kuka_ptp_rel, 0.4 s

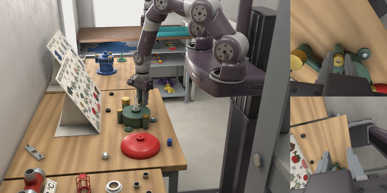R joints 30 -14 31 117 -1 46 62, 285 -324 1163, 0 -1 -100, -100 2 0, 35. L joints -42 42 27 92 1 19 -102, 351 -72 929, 0 0 -100, -61 79 0, 23. Torso joints 830. Base. Camera 472 1158 1545, -10 -90 -43, -99 11 -1

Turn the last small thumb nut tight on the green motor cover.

R: PTP_REL {A1 0.19, A2 0.02, A3 -0.01, A4 0.00, A5 0.05, A6 -0.02, A7 -0.22}
L: PTP_REL {A1 -0.13, A2 0.16, A3 -0.12, A4 -0.25, A5 0.02, A6 0.36, A7 -11.57}
L: GRIP(0.1)
